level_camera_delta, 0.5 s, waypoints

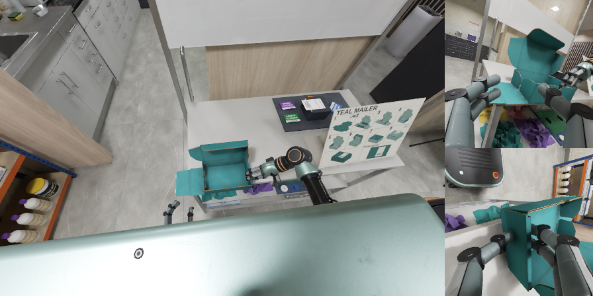R 130 704 245, -64 77 -7, -76 -64 -8, 15, tips 0 -16 145, 12 16 147, -12 16 147. L -159 682 112, 32 -12 94, 91 -25 -34, 55, tips 0 37 145, 12 -35 147, -12 -35 147. Base. Head -7 60. Camera 754, 0 87 50, 100 0 0

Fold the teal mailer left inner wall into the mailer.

R500501500500500500512t500494500i500506500m500506499 L500500500500500500501t500500500i500500500m500500500 B500500500
